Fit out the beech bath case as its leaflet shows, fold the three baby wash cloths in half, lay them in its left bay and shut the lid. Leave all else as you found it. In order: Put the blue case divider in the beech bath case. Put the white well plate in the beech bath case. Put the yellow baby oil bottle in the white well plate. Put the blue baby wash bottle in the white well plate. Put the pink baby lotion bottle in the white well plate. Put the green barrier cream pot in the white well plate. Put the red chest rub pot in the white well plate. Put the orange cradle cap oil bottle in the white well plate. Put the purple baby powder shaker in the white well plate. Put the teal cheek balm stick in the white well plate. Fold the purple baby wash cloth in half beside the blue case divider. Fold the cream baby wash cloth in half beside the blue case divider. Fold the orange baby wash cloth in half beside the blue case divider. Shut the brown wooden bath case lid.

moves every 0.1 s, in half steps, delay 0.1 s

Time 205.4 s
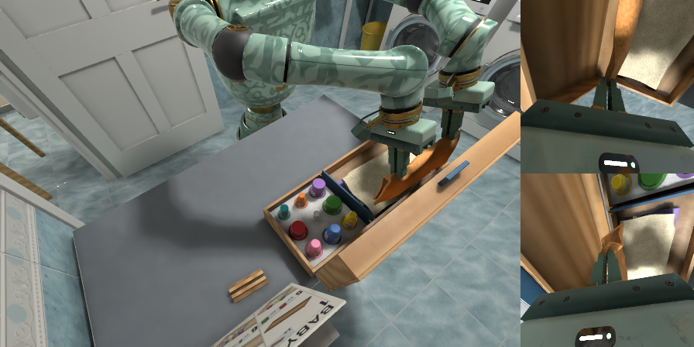C554 R567614327522592468448539576005e484556360 L604613352522592468448539576004e604567442

R503512496496500497500 L493512511496502497500
R504516497 L493516509
R500518500496500499500 L493520509
R496518503498500498500 L493520509
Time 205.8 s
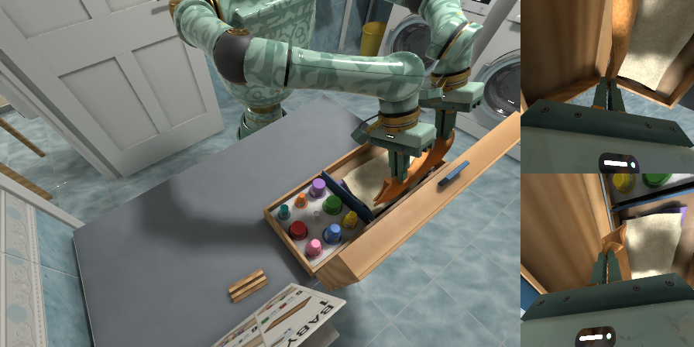C554 R568617326523591466449541575005e484558360 L603616355523591465449542576004e606569444

R493518507 L491518511498500498500
R491518511 L490516513
R490520515 L490518517
R488520520 L488520518
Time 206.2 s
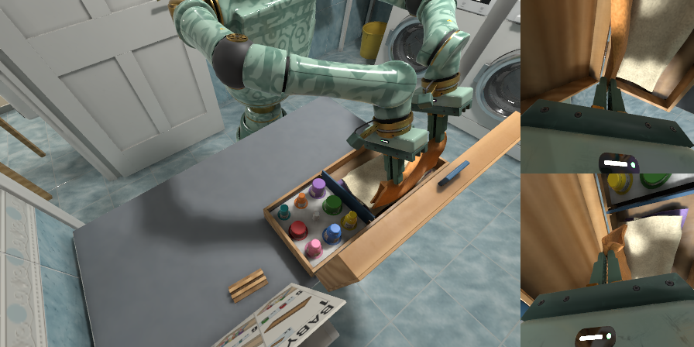C554 R566621328524591465449542575005e482560359 L601621357524590465450543575004e608571447

R486518520 L488520518
R486518518 L488518518
R486518520 L488518518
R486518520 L488518516
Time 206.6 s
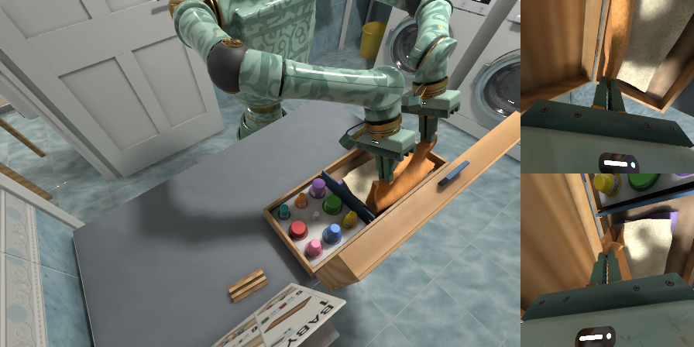C554 R564625331524591465449542575005e480561358 L599624360524590465450543575004e609573448

R486518520 L490518515
R486518520 L488518516
R487518522 L490518515
R486518520 L490518515
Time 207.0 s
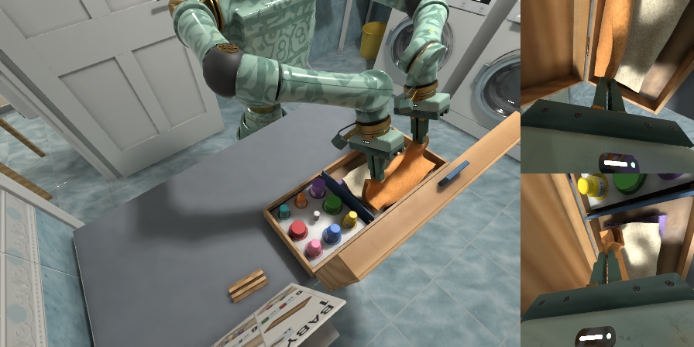C554 R561629335524591465449542575005e478562356 L597629363524590465450543575004e610575450

R486518520 L490518515
R486518520 L488518516
R486518520 L488516516
R484518520 L488516516
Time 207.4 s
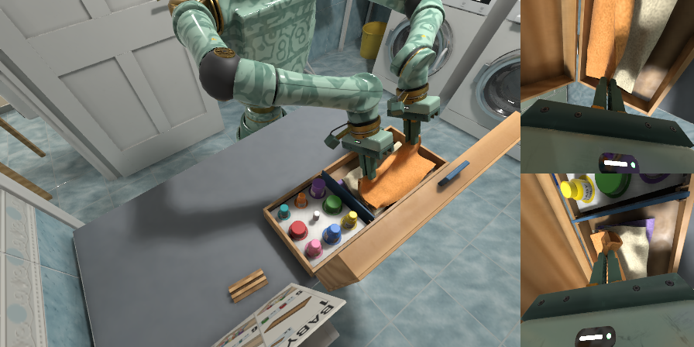C554 R558634340524591465449542575005e475564355 L595633367524590465450543575004e611578452

R484518520 L488518518
R485516522 L488518518
R487516522 L490516515
R488514520 L490514513
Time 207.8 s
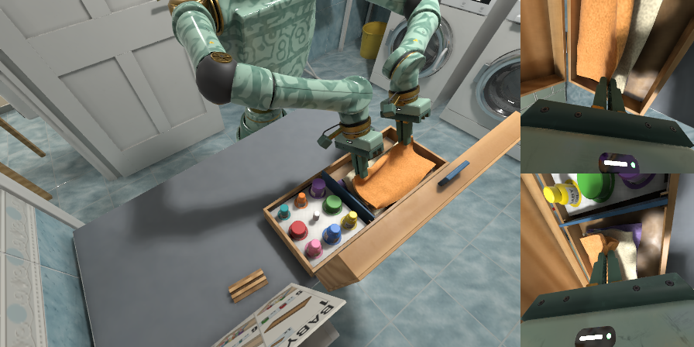C554 R556637343524591465449542575005e474565355 L593636370524590465450543575004e612579454

R488514518 L490514513
R488514518 L490514515
R486514518 L490514515
R488514518 L490514513
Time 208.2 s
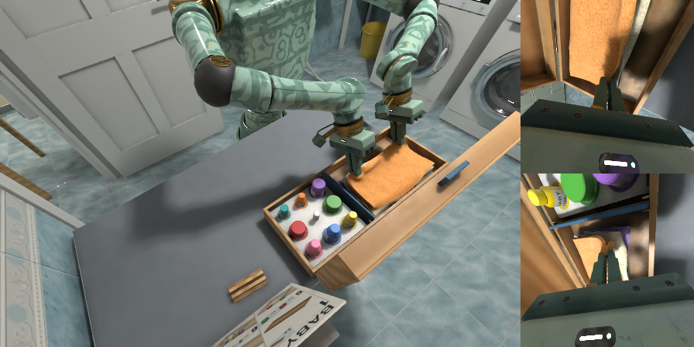C554 R553640347524591465449542575005e472567355 L591640373524590465450543575004e612581455

R490512513 L491510511
R491508511 L495508509
hold
R498500502
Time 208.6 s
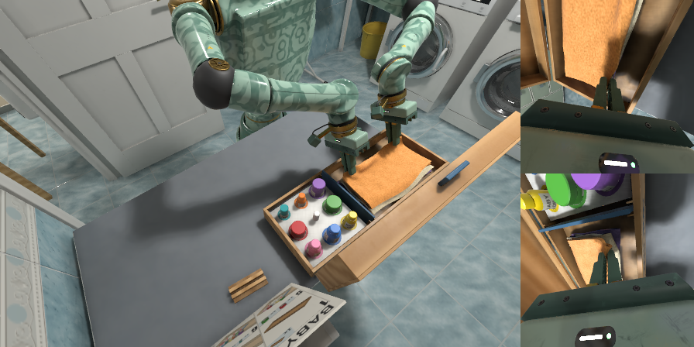C554 R551643350524591465449542575005e472568354 L589642375524590465450543575004e612582456

hold
hold
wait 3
R500498500500500500520 L498498502500500500520
hold
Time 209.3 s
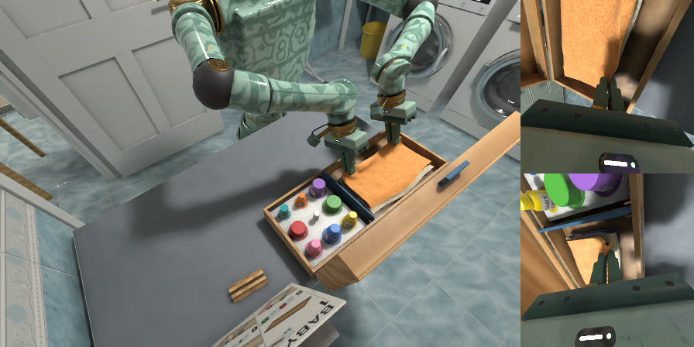C554 R551643350524591465449542575005e471568354 L589642375524590465450543575004e612582456

hold
L500500500
hold
hold
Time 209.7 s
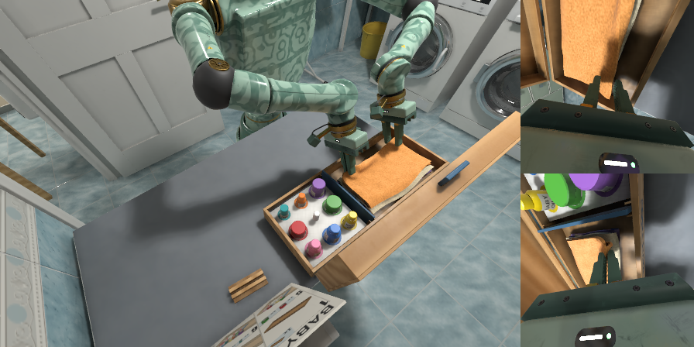C554 R551643350524591465449542575005e472568354 L589642375524590465450543575024e612582456

hold
hold
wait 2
R497492504 L498490502
R495482507 L495482507
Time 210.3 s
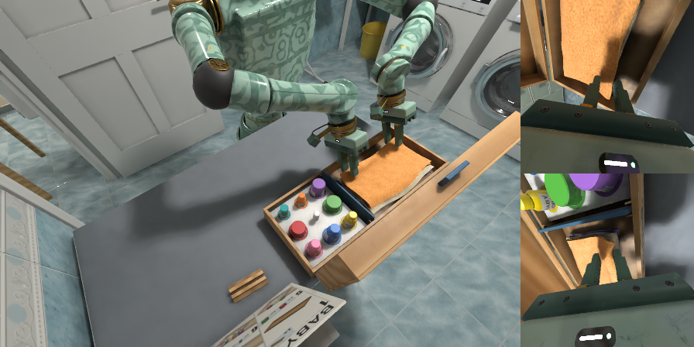C554 R551643350524591465449542575025e472568354 L589642375524590465450543575024e612582456

R493470511 L493470511
R492464513500500500503 L491464511500500500503
R490462513 L493460511
R485464512500500500503 L495458511
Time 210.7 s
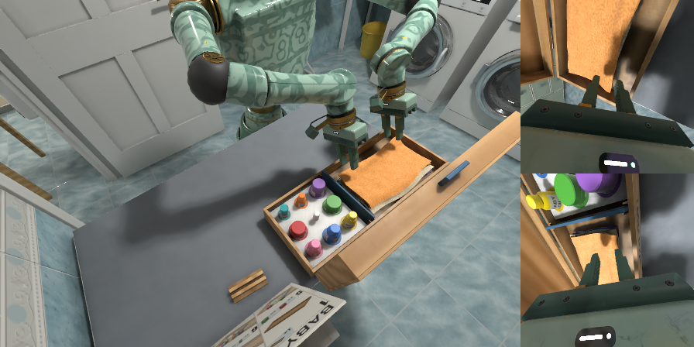C554 R549636353524591465449542575028e470563354 L587635378524590465450543575027e614578457

R474466514502500502500 L504448503500498500500
R458470518507500505504 L514440496500496500506
R444478517511500507500 L527434488500494500500
R434486517513500508505 L536432483500494500504
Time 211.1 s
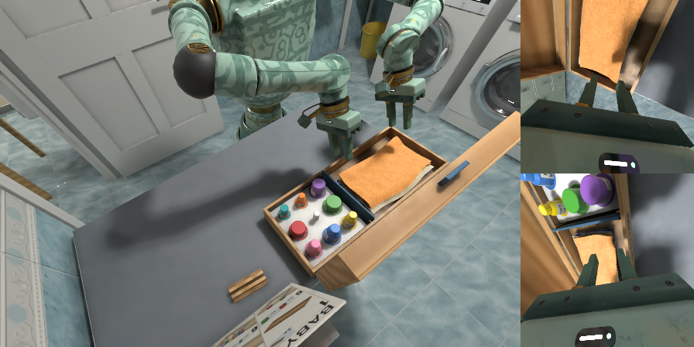C554 R542630356522592469448538577035e463558352 L590624377525590465448543574033e615572457

R430490517513500510500 L542430480500494500500
R428490518513500510504 L542428478500494500503
R428490518513502510500 L542428478500494500500
R427488516513500510505 L540428479500494500504
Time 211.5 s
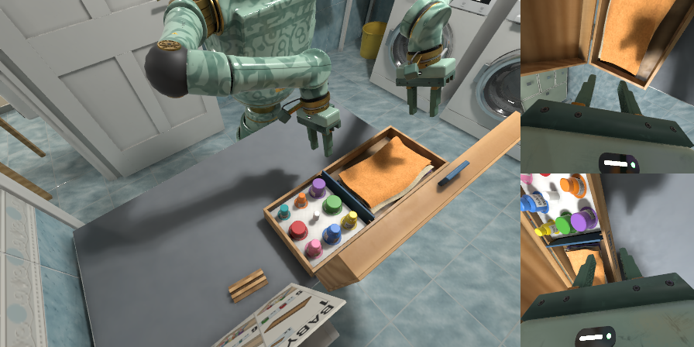C554 R527627359516596478446528580044e451556351 L599609372526591466445543572040e615564457

R427490516513500510500 L540430481500494500500
R428490518513500510504 L542430480500492500504
R428490518513500510500 L542430480500492500500
R430488517513500510500 L540432481500494500500
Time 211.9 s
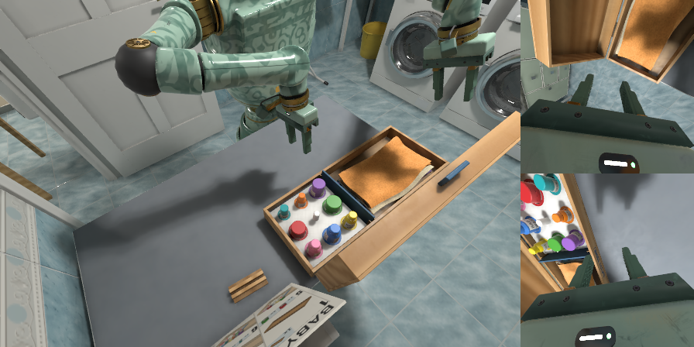C554 R514625363510598485445518582053e442555351 L606596368527591468441542569048e614559455

R441490514511500509500 L532442484500496498500
R457494510509502507500 L523458489500496498500
R476498505 L513478494
R492498501502500502503
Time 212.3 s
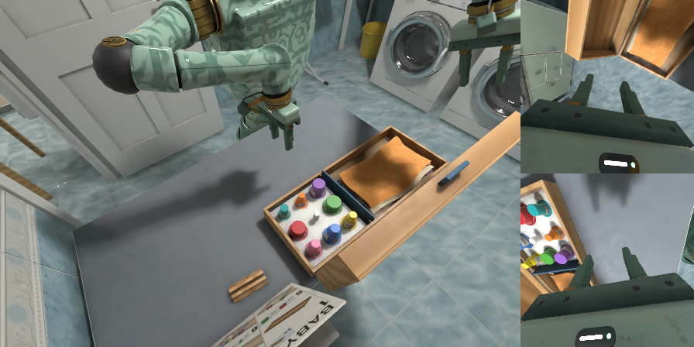C554 R503624365506600493445509583053e431554353 L613585365528591469439542568048e611552451

hold
hold
R498500502
hold
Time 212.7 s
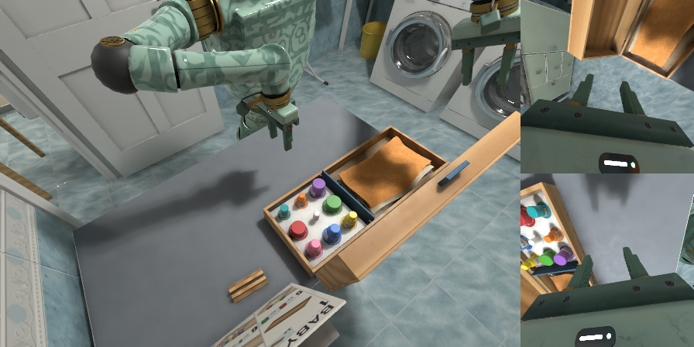C554 R503624365505600493444509583056e431554353 L613585365528591469439542567048e611552451

hold
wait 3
B500497498
B501486493
B503472486
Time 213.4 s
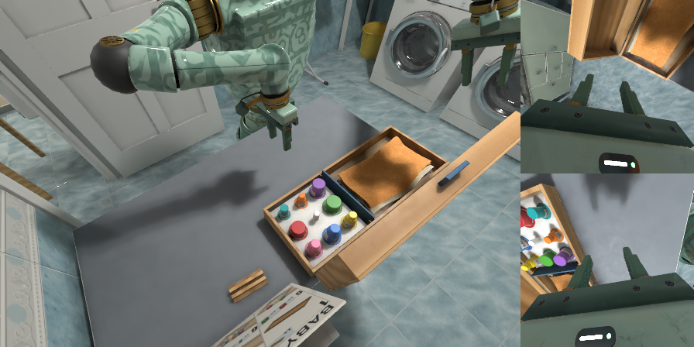C554 R501623364505600493445509583056e428554352 L611586363528591468440542568048e609553449

B504459479
B505451474
B505447473
B505447473
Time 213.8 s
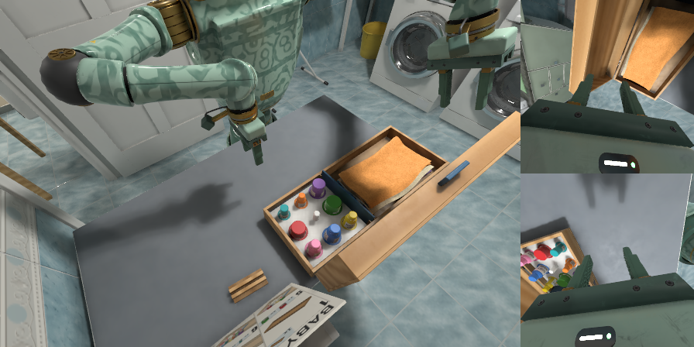C554 R480624353505600493450508586056e411554347 L590585345526591467444542571048e597553434

B504452475
B503462480
B502476488
hold
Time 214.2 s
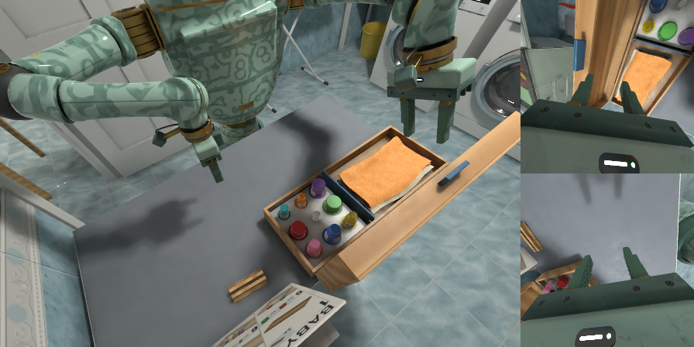C554 R457624342505600493456508589056e387554340 L566585327525591466449542575048e578552415

hold
hold
hold
hold
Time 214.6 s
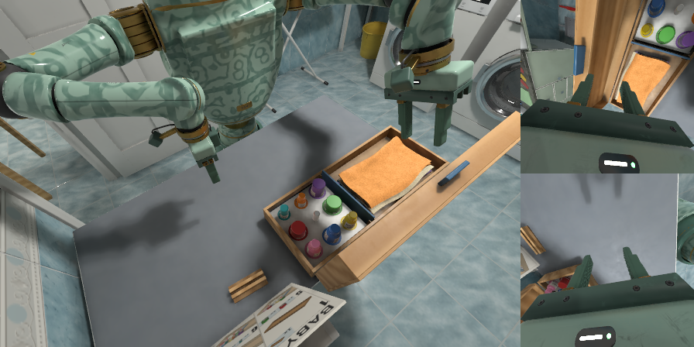C554 R457624342504600493456509589056e384554339 L566586327524591465449542575048e576552413

hold
hold
L505500491
L511500478
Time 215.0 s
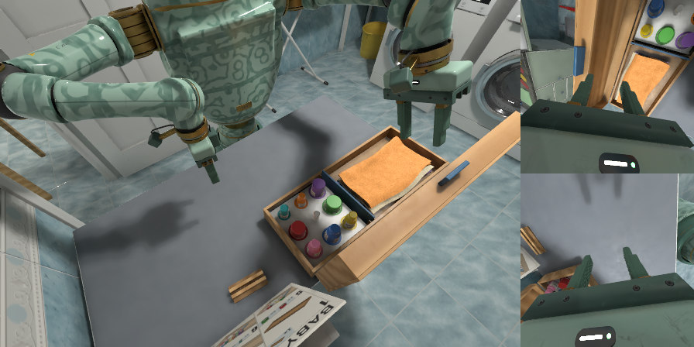C554 R457624342504600493456509589056e384554339 L566586326524591465449542575048e575553412

L517500463
L524500454
L526504450
L526506454
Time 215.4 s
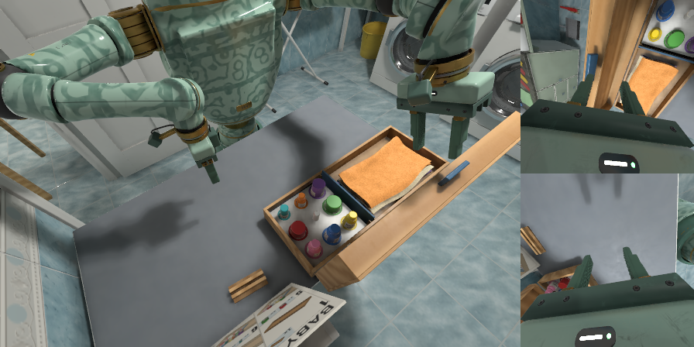C554 R457624342504600493456509589056e384554339 L570586318524591466449542575048e571553407

L520514465
L513520478
L510524487
L509524489
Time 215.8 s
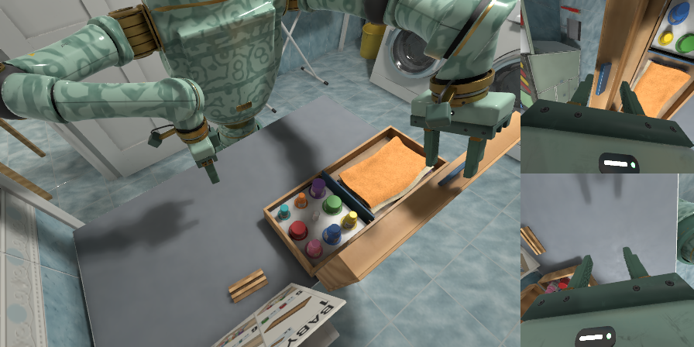C554 R457624342504600493456509589056e384554339 L574589311524591465449542575048e563555401

L505522491
L503516496
hold
L502500500
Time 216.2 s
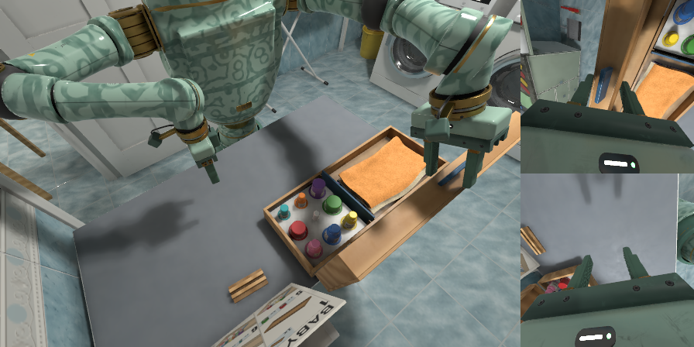C554 R457624342504600493456509589056e384554339 L575594310524591465449542575048e562557400

hold
hold
hold
hold
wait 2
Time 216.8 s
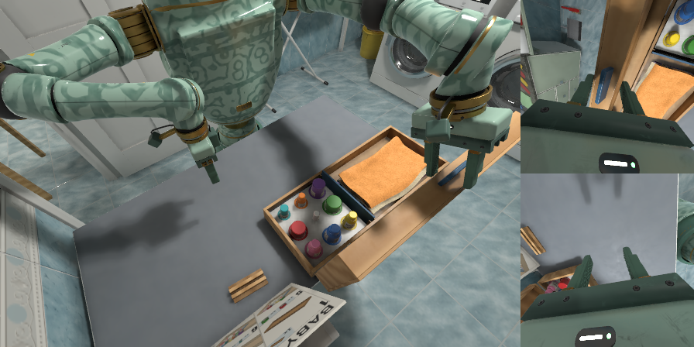C554 R457624342504600493456509589056e384554339 L575594309524591465449542575048e562557400

L498500500
hold
hold
L498498502
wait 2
L496500503
L495500505
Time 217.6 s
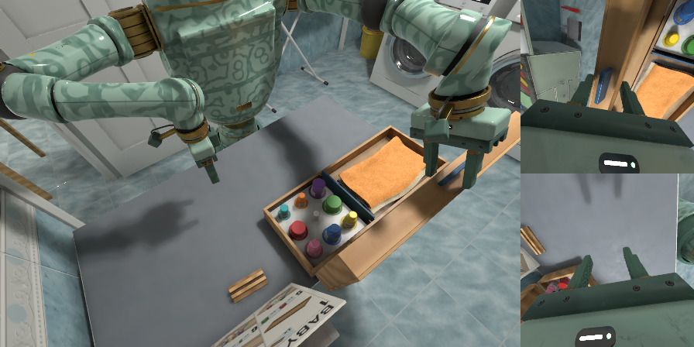C554 R457624342504600493456509589056e384554339 L575594309524591465449542575048e562557400

L491500509
L488498514
L486496518
L484494520500500500496
